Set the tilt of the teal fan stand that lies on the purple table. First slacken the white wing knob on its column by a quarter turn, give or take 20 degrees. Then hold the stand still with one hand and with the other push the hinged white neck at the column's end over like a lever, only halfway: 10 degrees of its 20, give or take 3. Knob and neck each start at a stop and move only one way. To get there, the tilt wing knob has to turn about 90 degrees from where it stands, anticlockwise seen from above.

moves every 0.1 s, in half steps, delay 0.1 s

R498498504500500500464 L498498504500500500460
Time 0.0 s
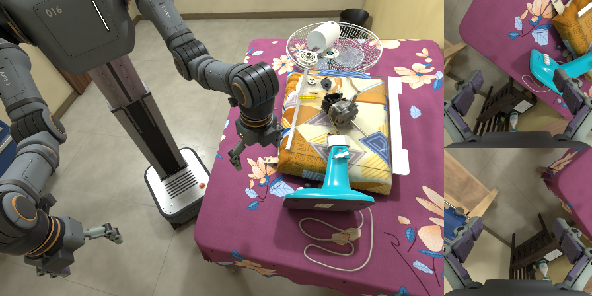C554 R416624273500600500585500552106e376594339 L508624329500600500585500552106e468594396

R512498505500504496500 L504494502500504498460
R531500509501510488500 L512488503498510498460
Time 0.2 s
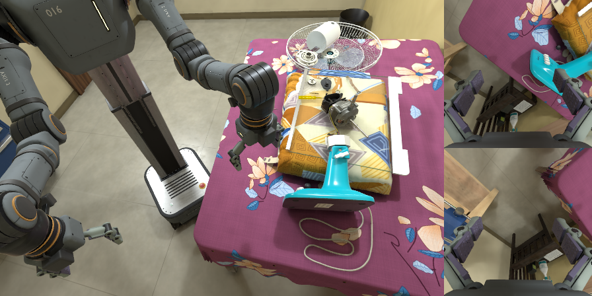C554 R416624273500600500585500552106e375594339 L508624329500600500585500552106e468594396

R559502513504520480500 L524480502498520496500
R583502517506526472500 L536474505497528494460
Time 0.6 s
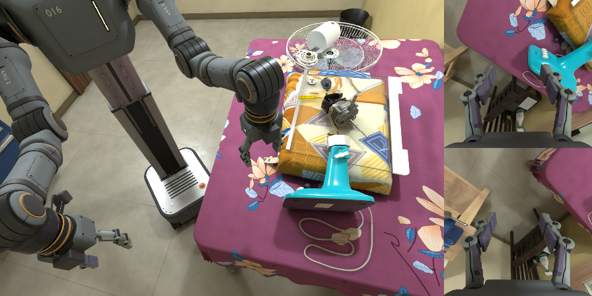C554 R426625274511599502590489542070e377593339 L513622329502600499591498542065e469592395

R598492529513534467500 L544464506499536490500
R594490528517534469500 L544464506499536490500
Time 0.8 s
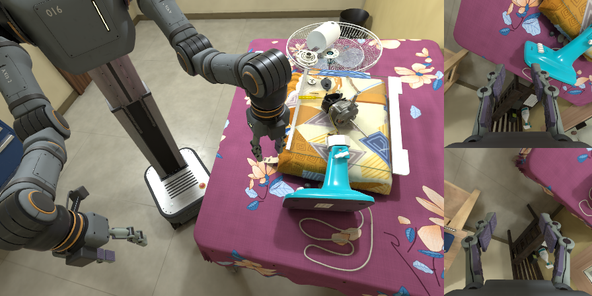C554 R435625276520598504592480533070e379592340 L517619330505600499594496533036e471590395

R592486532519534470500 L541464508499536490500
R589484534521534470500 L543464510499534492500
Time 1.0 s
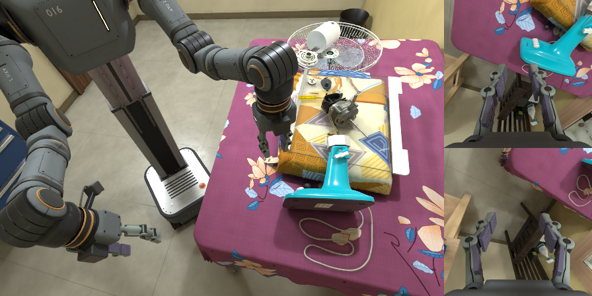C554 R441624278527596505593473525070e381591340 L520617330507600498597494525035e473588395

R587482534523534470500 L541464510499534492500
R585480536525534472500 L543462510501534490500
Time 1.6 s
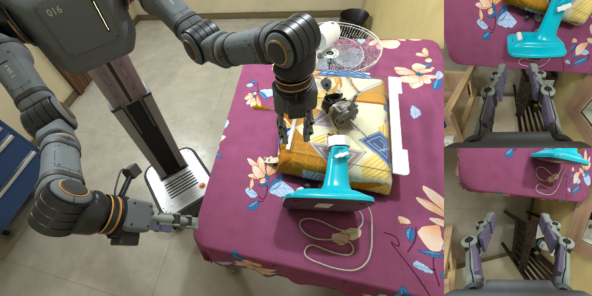C554 R464620286552584513585449487070e385588342 L532607332513599495599486492035e478581396

R569470536534530477500 L539460513503534488500
R567468536534528479500 L539460515503534488500
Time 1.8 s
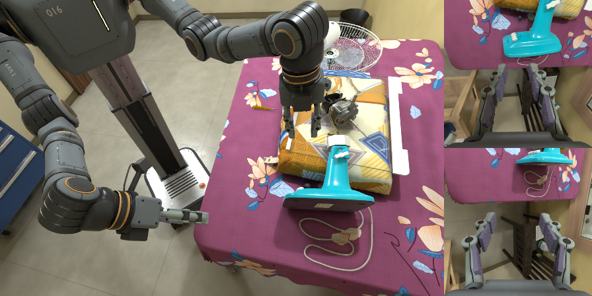C554 R471617289559579516580446475070e386587343 L536604333515599494597484482035e480579396

R563466536536528479500 L539460517503534488500
R559464535536528481500 L539458517503534490500
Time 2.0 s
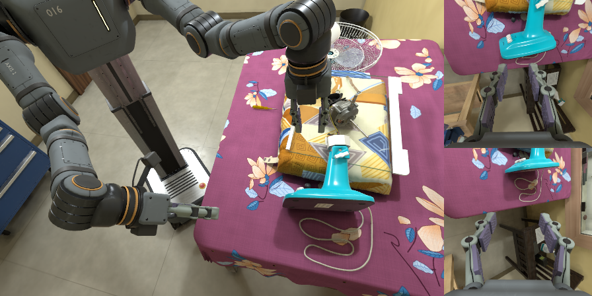C554 R477615292565574519575444463070e388586344 L539601334518598493594481472035e481577397

R557464535538528483500 L539460517505534490500
R555464535538526483500 L538458519505534490500
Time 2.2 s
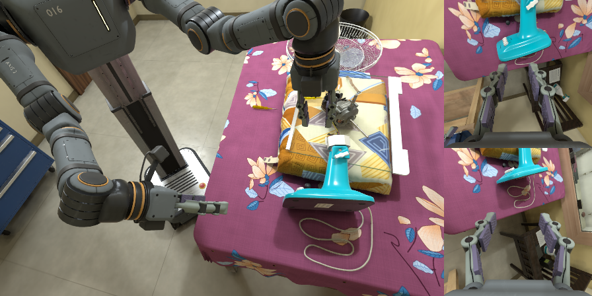C554 R482612295570568521568445451070e389586344 L543598335520598492590479463035e482575397

R551464533540524483500 L536460521505534488500
R549464532539524485500 L536458521505534488500
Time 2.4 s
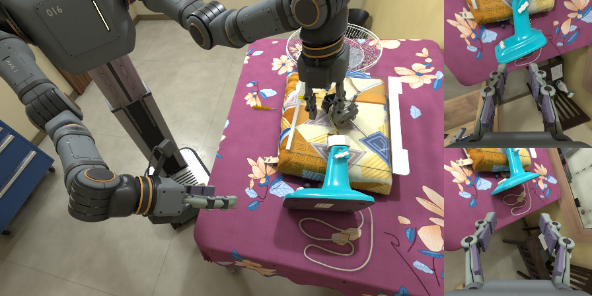C554 R486610297573564522563448443070e390585345 L545596336521597492587477456035e484572398

R547462532541524486500 L536458521505534488500
R545462532541522488500 L534458521507534491500
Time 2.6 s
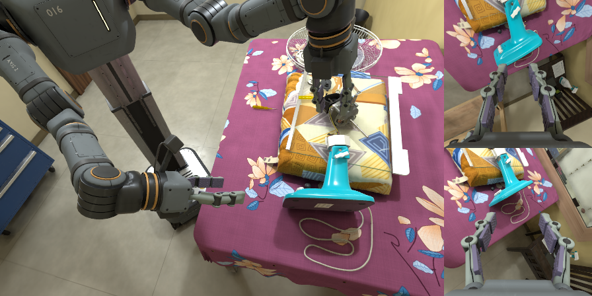C554 R492607300578557525555454431070e391584346 L550592338524597491580475445035e485570398

R542462530543522488500 L534458523507534489500
R540462528543520488500 L534458525507534489500
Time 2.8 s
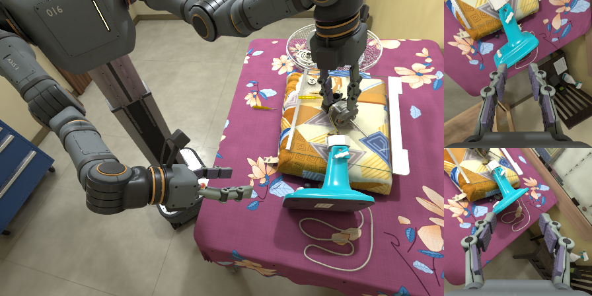C554 R496604302582551526549461422070e392583346 L553588340525596490573474437035e486568399

R538462527543520490500 L534458525507534489500
R536462527543518490500 L532458527507534489500
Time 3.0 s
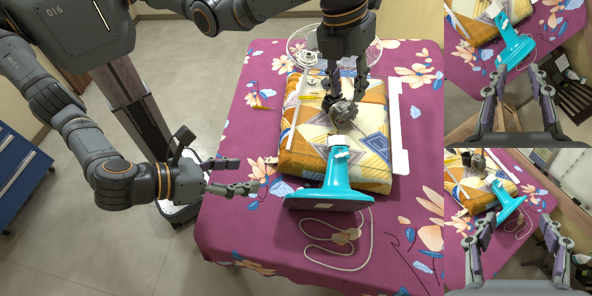C554 R500601304585545527543470415070e393582347 L557585341528596490566473429035e488565400

R534464527543518490500 L532458527507534489500
R532464525545518490500 L532458529507534489500
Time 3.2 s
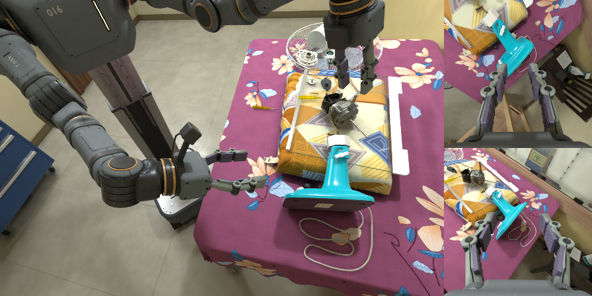C554 R503599306587541528539477411070e394581347 L559583343529595489560473424035e489563401

R530464525545518492500 L532460529509534489500
R528464523545516492500 L529458531509532489500
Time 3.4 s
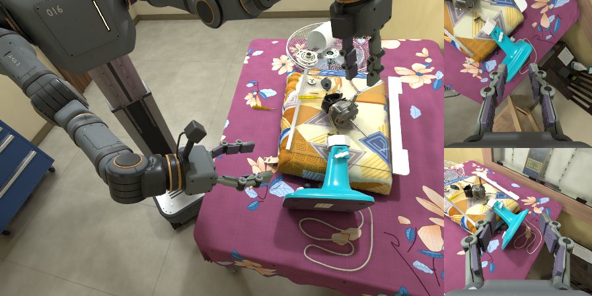C554 R507595308590533528533491406070e395581348 L563578346531594488549473417035e490561402

R528464523545514494500 L527460531509532489500
R526466522547514494500 L527460531509532489500
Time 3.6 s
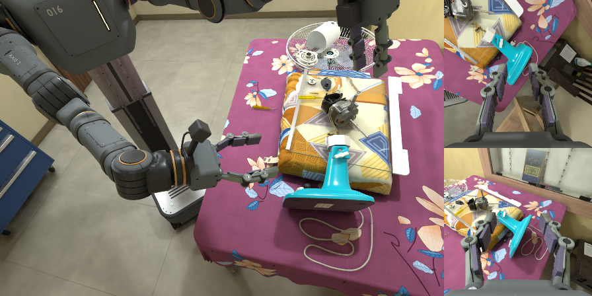C554 R510592309592528528528503404070e396580349 L566575348533594487540474412035e491558403

R522468520543512496500 L525464530509530491500
R515476517535510495500 L520470526507524493500
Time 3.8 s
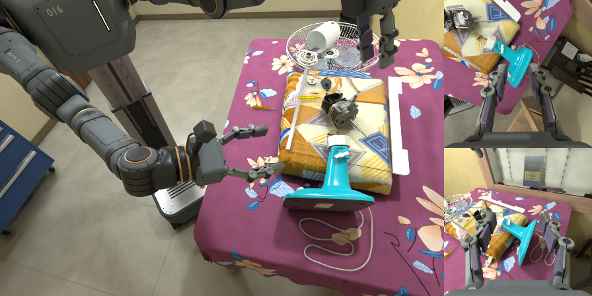C554 R513590311593523528525516404070e397578349 L569572350534593487530476408035e492556404

R507482513522508496500 L510478519505516494500
hold
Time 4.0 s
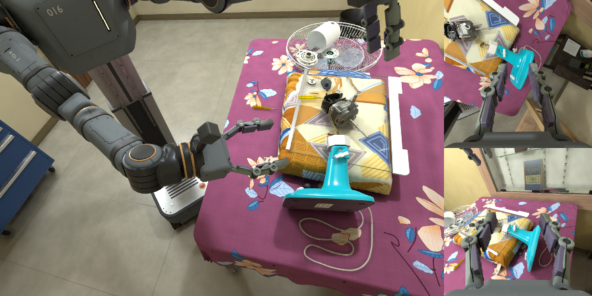C554 R515588312594519527522525406070e398577350 L571570352535593486523477405035e493554405

hold
hold
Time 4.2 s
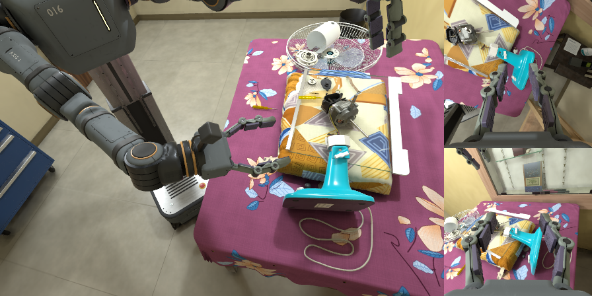C554 R515587312595518526521528406070e398578350 L572569353536592486521478405035e493553406

hold
hold
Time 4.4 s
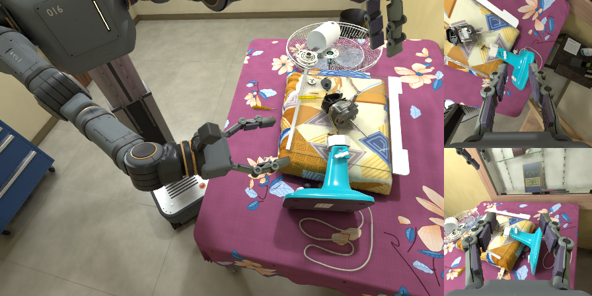C554 R515587312595518526521528406070e398578351 L571569353536592486521478405035e493553406

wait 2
R492498505 L494500503
R492504503e501494494 L494506503e498498498
R492514503e501502494 L494514503e498506498
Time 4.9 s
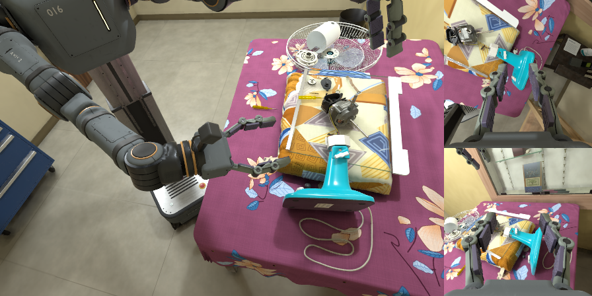C554 R515587312595518526521528406070e398578351 L572569353536592486521477405035e493553406

R492524503e501514494 L494526503e498518498
R493534505e500526496 L494534501e498528498
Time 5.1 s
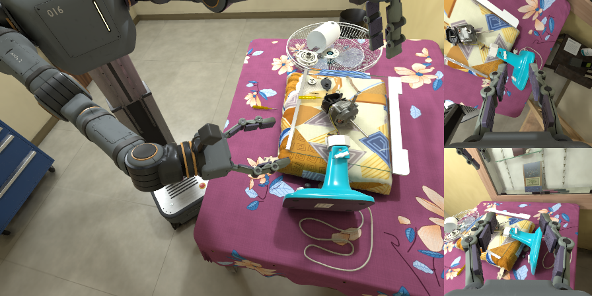C554 R515588312595518526521528406070e398579350 L571570353536592486521478405035e493554406

R493542505e500534496 L494544501e498538498
R493552505e500538496 L494552503e498546498
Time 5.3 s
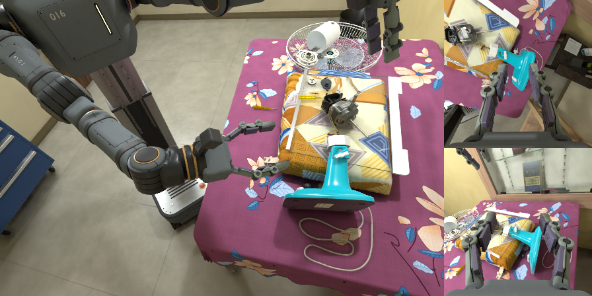C554 R515591312595518526521528406070e398581350 L571573353536592486521478405035e493557406

R492556505e501540494 L494558503e500554500
R492550503e501538494 L494554503e500548500
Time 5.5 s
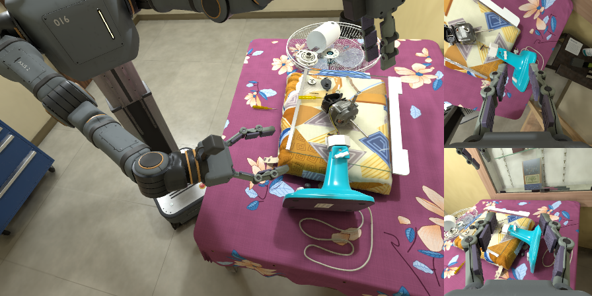C554 R515596312595518526521528406070e398585350 L571577353536592486521477405035e493561406

R492548503e500540496 L494550503e498544498
R492550505e500542496 L494550503e498544498
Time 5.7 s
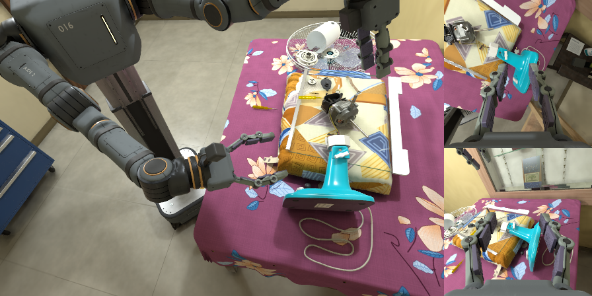C554 R515601312595517526521528406070e398589350 L571582353536592486521478405035e493566406

R492546505e500540496 L494546503e498540498
R492546505e500540496 L494546503e498540498
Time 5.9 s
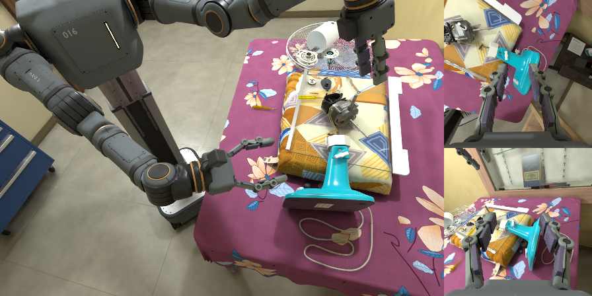C554 R515605312595518526521528406070e398593350 L571587353536592486521478405035e493571406

R492542505e500538496 L494544503e498538498
R492542505e500536496 L494542503e498536498
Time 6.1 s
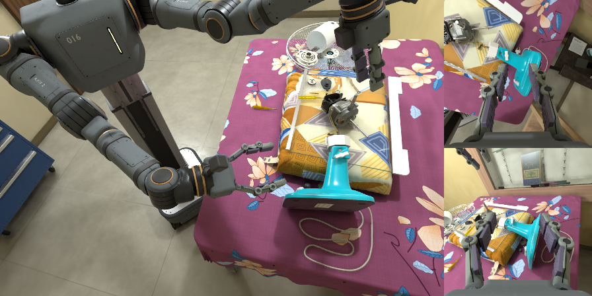C554 R515609312595517526521528406070e398597350 L571591353536592486521477405035e493575406

R492538505e500534496 L494538503e498532498
R492538505e500532496 L494540503e498534498
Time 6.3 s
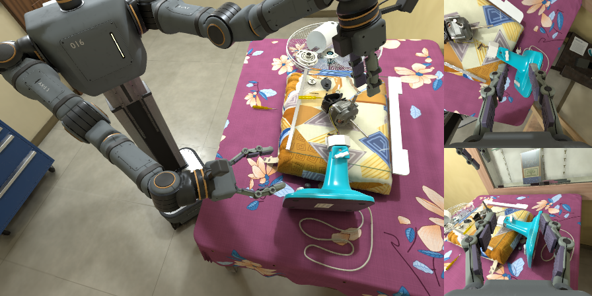C554 R515613312595518526521528406070e398601350 L571595353536592486521477405035e493579406

R492534505e500532496 L494536503e498530498
R492534505e503532494 L494538501e496528498
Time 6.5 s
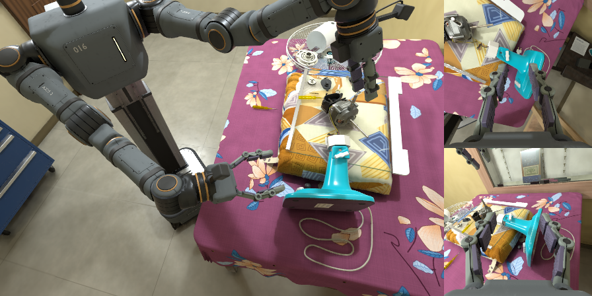C554 R515616312595518526521528406070e398605350 L571597353536592486521478405035e493582406

R494538503e500532496 L494540501e498532498
R494542503e500536496 L494544501e498538498
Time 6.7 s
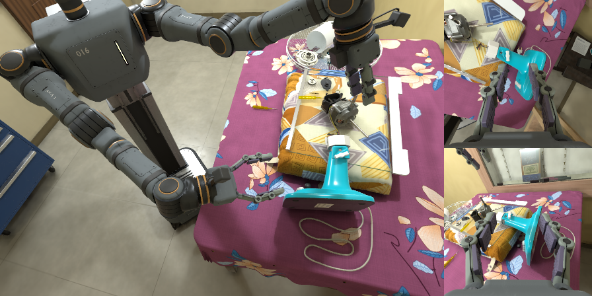C554 R515620312595518526521528406070e398608350 L571601353536592486521477405035e493585406

R494546503e500540496 L494546503e498542498
R492546505e500544496 L496548504e498542498
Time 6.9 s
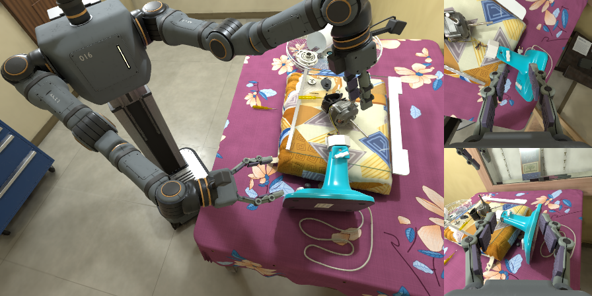C554 R515623312595518526521528406070e398611350 L571605353536592486521478405035e493589406

R492544505e500540496 L496544504e498538498
R492540505e500536496 L496540504e498536498
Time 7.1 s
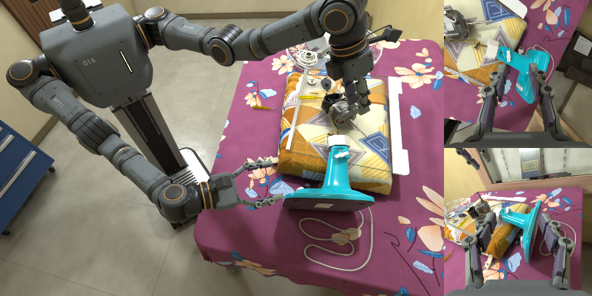C554 R515627312595518526521528406070e398616350 L571608353536592486521478405035e493593406

R493538505e500534496 L494538503e498532498
R494540503e500536496 L494540503e498536498
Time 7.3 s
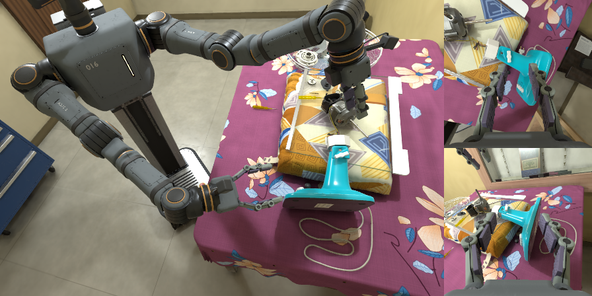C554 R515631312595518526521528406070e398619350 L571613353536592486521478405035e493597406

R494546503e500542496 L494548501e498542498
R494550503e500546496 L494552501e498548498
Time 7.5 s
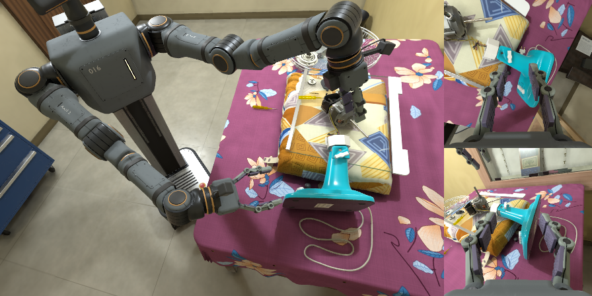C554 R515635312595518526521528406070e398623350 L571616353536592486521478405035e493600406

R492552503e500550496 L494554501e498550498
R492548505e500548498 L494550503e498546498
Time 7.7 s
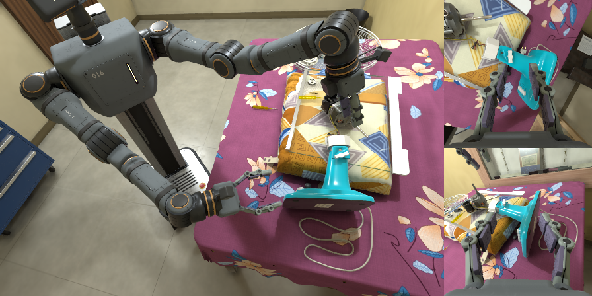C554 R515639312595518526521528406070e398627350 L571621353536592486521478405035e493605406

R492546505e500542498 L494546503e498542500
R493542505e500536496 L496544504e498538500
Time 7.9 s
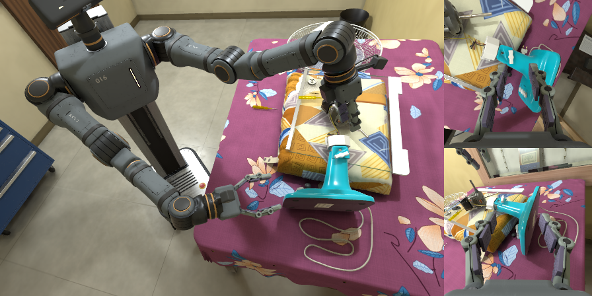C554 R515644312595518526521528406070e398632350 L571626353536592486521478405035e493610406

R493544505e500538496 L496544504e498538498
R494544503e500540496 L496546502e498538498
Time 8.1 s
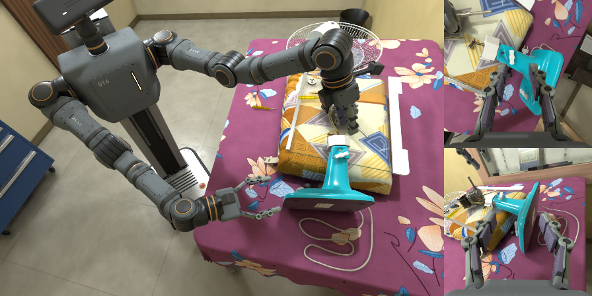C554 R515648312595518526521528406070e398636350 L571629353536592486521477405035e493613406

R494544503e500544496 L496544502e498540498
R494546503e500546496 L494548501e498544498
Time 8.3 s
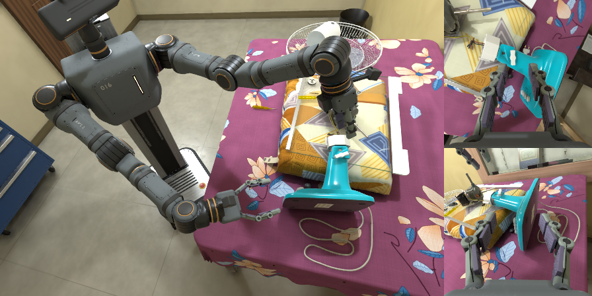C554 R515651312595518526521528406070e398640350 L571632353536592486521478405035e493617406

R492550505e502550496 L494550503e498546498
R492548505e500546498 L494550503e498546498
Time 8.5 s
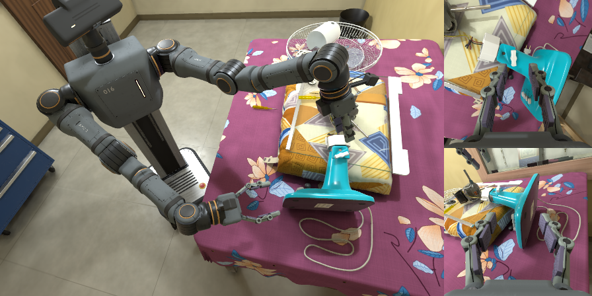C554 R515656312595518526521528406070e398644350 L571637353536592486521477405035e493621406

R493544505e500540498 L496546502e498540500
R494540503e500536496 L496540502e498536498
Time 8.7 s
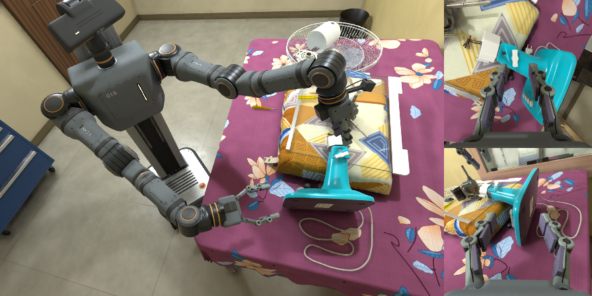C554 R515660312595518526521528406070e398649350 L571642353536592486521478405035e493626406

R494536503e500538496 L496536504e498530498
R494528503e500538496 L494528503e496522498
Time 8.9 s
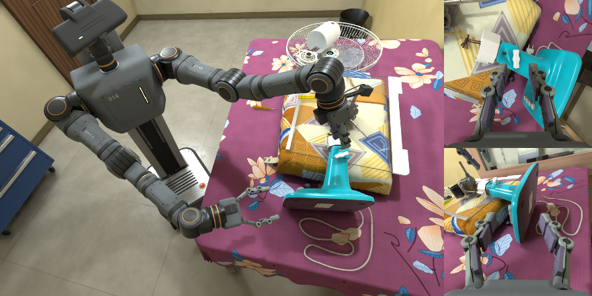C554 R515663312595518526521528406070e398652350 L571645353536592486521478405035e493629406

R494518503e500526498 L494518503
Re500510498 L494510501
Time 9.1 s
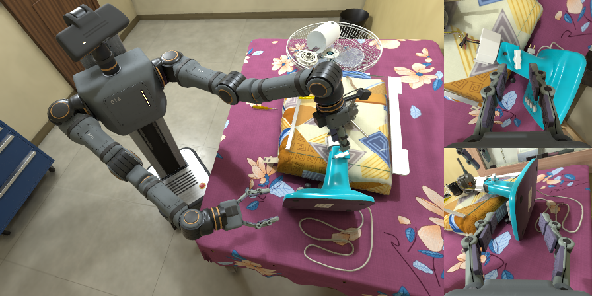C554 R515667312595518526521528406070e398656350 L571648353536592486521477405035e493632406

hold
hold
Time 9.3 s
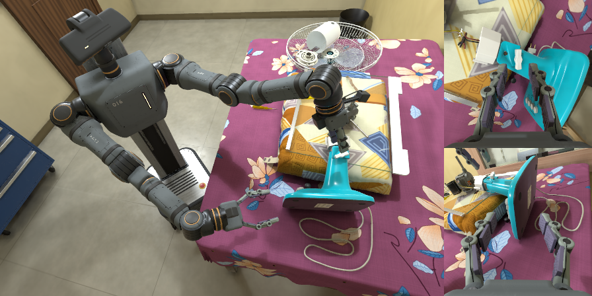C554 R515668312595518526521528406070e398658350 L571650353536592486521478405035e493634406

hold
hold
L500514498505500494495
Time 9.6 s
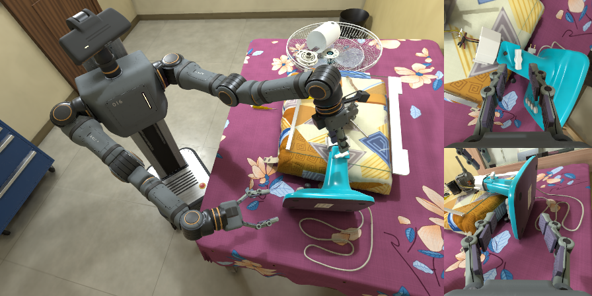C554 R515668312595518526521528406070e398658350 L571650353536592486521477405035e493634406

L505528494509498491500
L511546491513498487500
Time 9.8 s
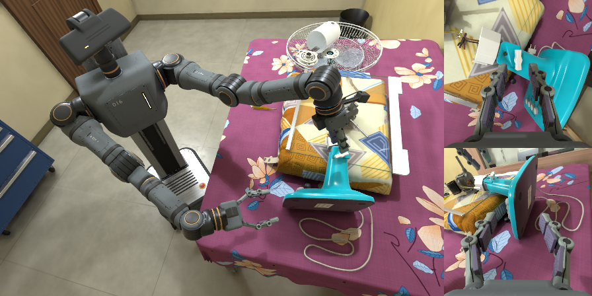C554 R515668312595518526521528406070e398658350 L571650353536592486521478405035e493634406

L515554489513496485500
L515548491
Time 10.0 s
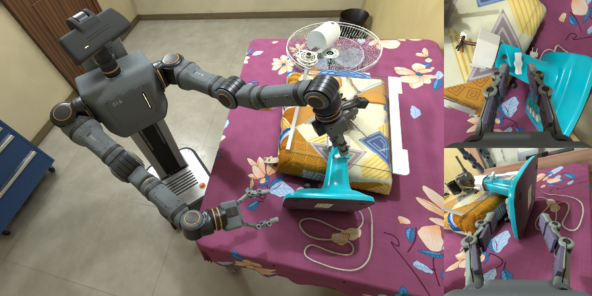C554 R515668312595518526521528406070e398658350 L573654352539591490521480404030e492635405

L510538497505498492500
L506520501
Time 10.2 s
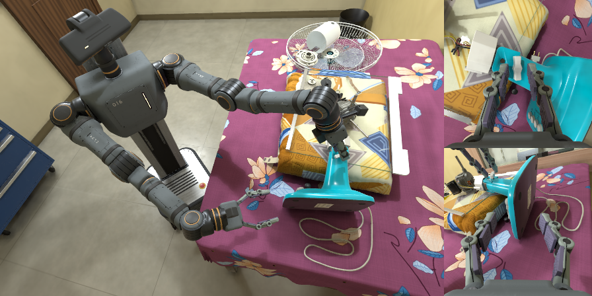C554 R515669312595518526521528406070e398658350 L575660350543590494521483404030e491637404

hold
hold
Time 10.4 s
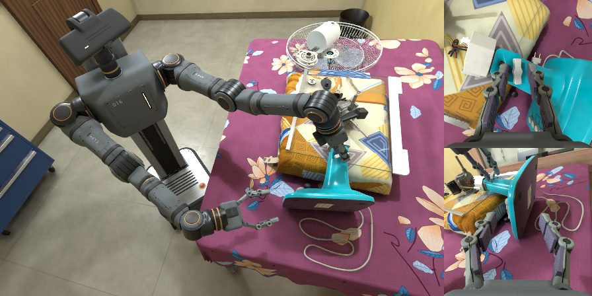C554 R515668312595518526521528406070e398658350 L576662350544590494521484404030e491638403

L494498503500500500482
hold
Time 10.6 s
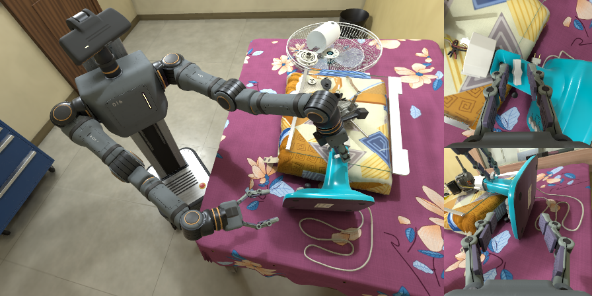C554 R515668312595518526521528406070e398658350 L576662350544590494521483404030e491637403

hold
hold
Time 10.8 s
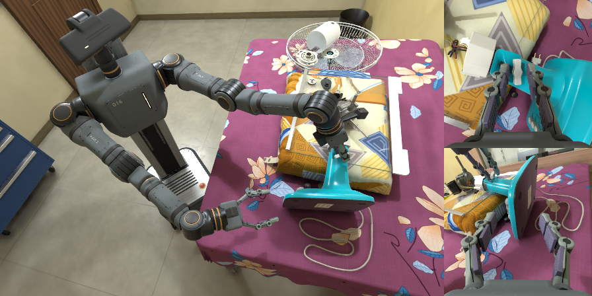C554 R515668312595518526521528406070e398658350 L576662350544590494521484404024e491637403

hold
hold
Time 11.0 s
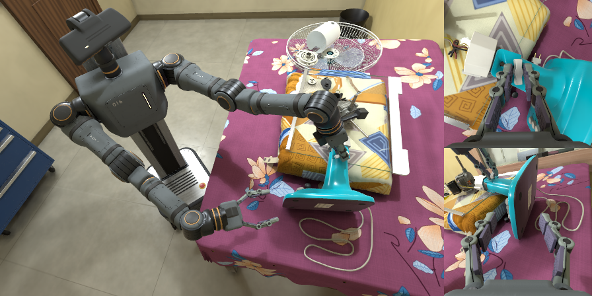C554 R515668312595518526521528406070e398658350 L576662350544590494521484404018e491637403

hold
L496496502500500500492
hold
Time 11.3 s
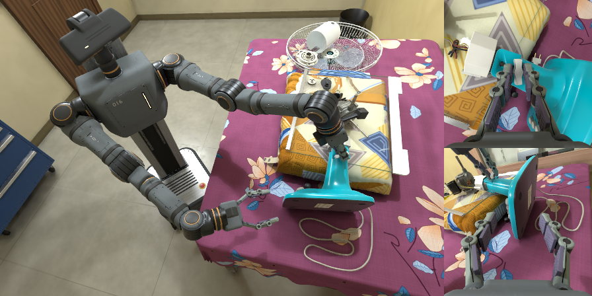C554 R515668312595518526521528406070e398658350 L576662350544590494521484404017e491637404

hold
hold
